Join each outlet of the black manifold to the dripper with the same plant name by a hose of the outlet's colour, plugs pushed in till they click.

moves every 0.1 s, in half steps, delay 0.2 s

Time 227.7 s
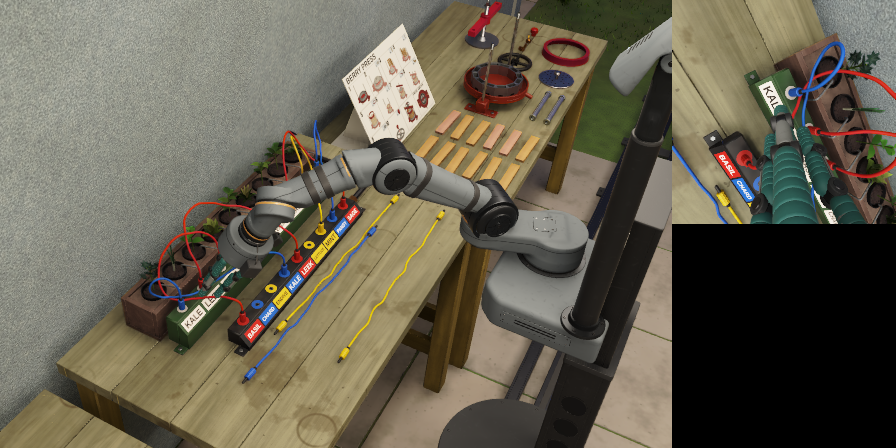C542 R452812552456589509413455521028e541735560

R572508472481534463500
R555520484477536467500
R543528494472538472500
R528530500468538477500
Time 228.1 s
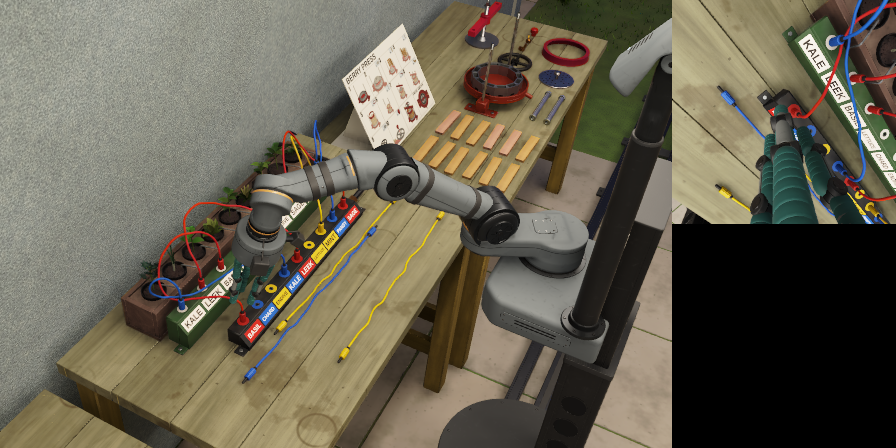C542 R468811544482598504413483547028e538738557

R516530504464540482500
R512528505462542487500
R510526506462542490500
R507524505462542490500
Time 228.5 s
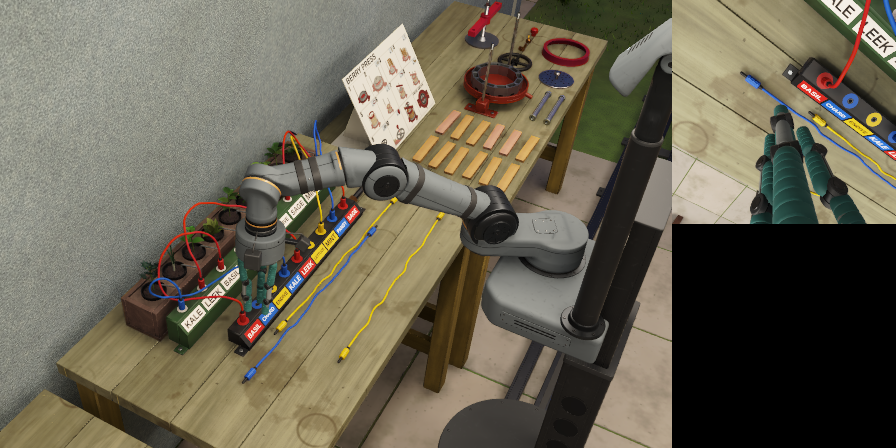C542 R474817544496598482431510571028e535740567

R507526505462542490500
R507528505462542490500
R507528505462542490500
R507528505462544490500
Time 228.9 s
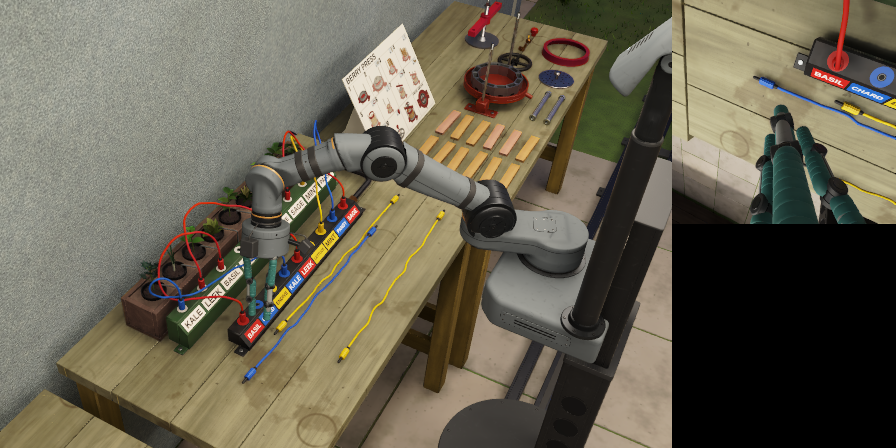C542 R476823545494590457458537583028e537738579

R505530501462544490500
R505536497462542490500
R504540491462542490500
R501544486464542491500
